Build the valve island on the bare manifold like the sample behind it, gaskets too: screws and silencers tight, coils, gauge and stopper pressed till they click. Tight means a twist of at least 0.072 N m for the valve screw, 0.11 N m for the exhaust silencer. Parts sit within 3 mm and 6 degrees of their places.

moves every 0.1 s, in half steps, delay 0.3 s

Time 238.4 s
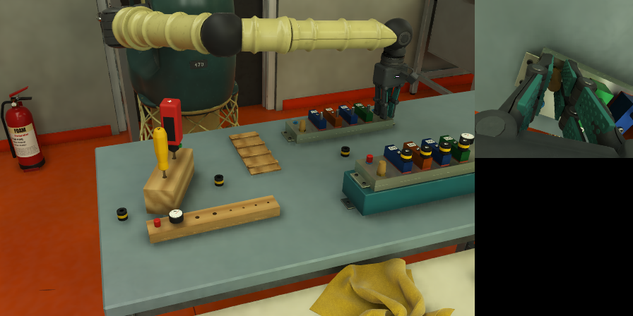C531 R607653570500600500402500479013e489585548

R500498500500602500500
R500498500500588500500
R500498500500570500500
R500498500500548500500
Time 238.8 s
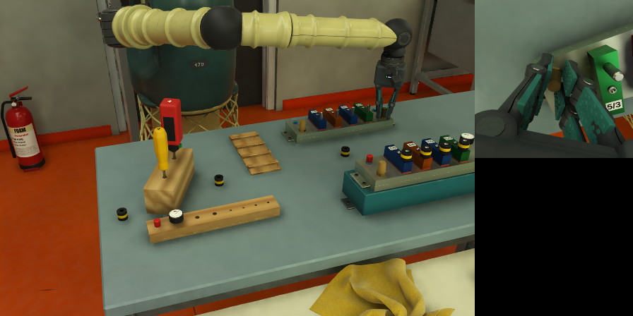C531 R607653570500600500420500560014e489581549

R500498500500526500500
R500498500500512500500
hold
hold
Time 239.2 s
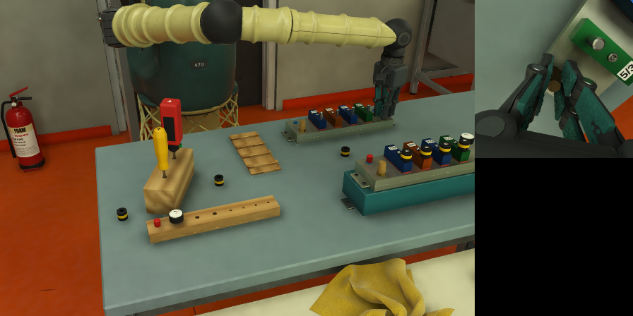C531 R607653570500600500446500584013e489579549

R500498500500514500500
R500498500500524500500
R500498500500518500500
hold
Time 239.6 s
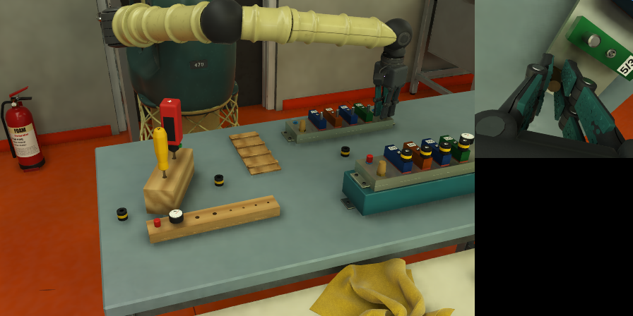C531 R607653570500600500449500586013e489578549

hold
R500498500500502500511
hold
hold
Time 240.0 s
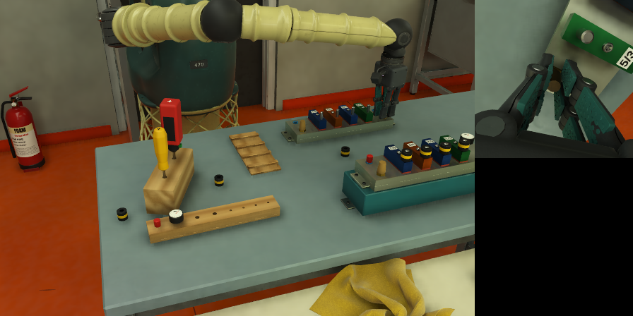C531 R607653570500600500458500591013e489578550

hold
R500498500
R500482500
R498462499
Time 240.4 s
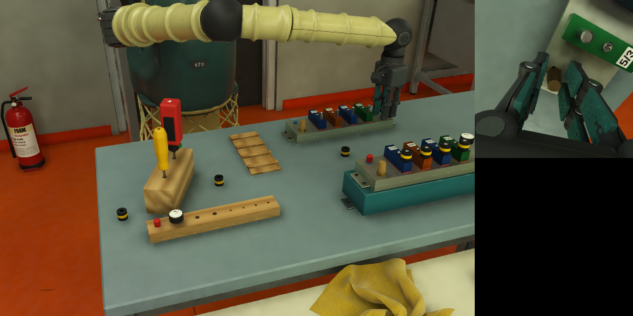C531 R607653570500600500458500591025e489578550

R497434492
R493420480
R480438449500496500500
R464472418499494502516
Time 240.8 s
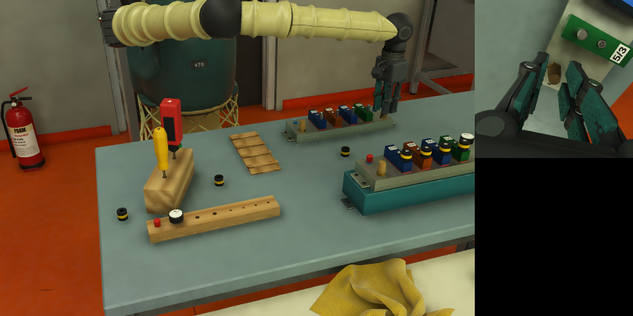C531 R607645569500600500458500591025e488574550

R452500407500494500500
R442514409500494500500
R430518417500494500500
R425518424500494500500
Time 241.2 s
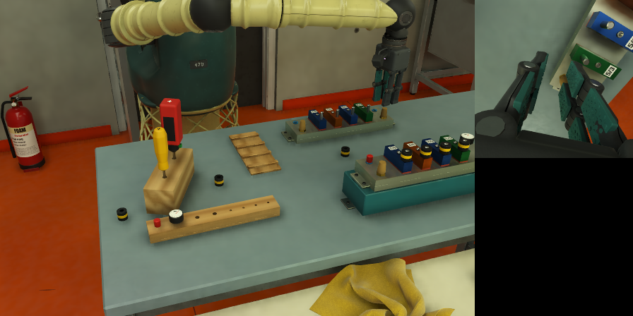C531 R600637555500600500455500590041e480570544

R418520432500494500500e420512448
R416522442499494502500
R424524454499496502500
R438522466500496500500
